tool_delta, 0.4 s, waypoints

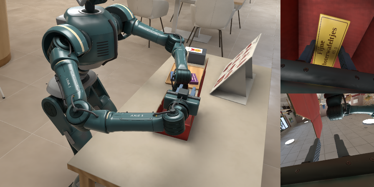R 200 477 823, 33 0 94, -94 1 33, 35. L 210 722 993, -1 100 0, 94 1 -34, 54. Base. Camera 746, 4 52 85, 100 -7 0

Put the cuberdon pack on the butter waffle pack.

R500500500 L502500506500500500515 B500500500
